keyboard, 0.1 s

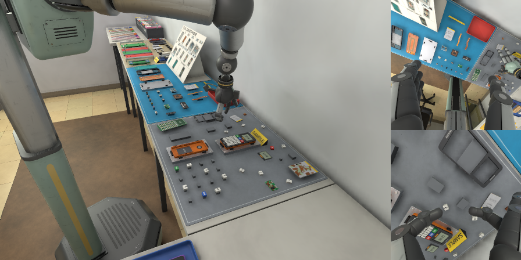R 121 499 839, 2 100 5, 44 -6 89, 46, tips 0 -33 131, 23 102 129, 0 30 130, -23 102 130. L -58 127 1158, 0 100 0, 65 0 -76, 126, tips 0 76 145, 23 -74 147, 0 -74 147, -23 -74 147. Base. Camera 557, 0 56 83, 100 0 0

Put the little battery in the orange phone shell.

R> d9 w10 e4 z2 thumb 0 -2 -3 index 0 0 -1 middle 0 5 3
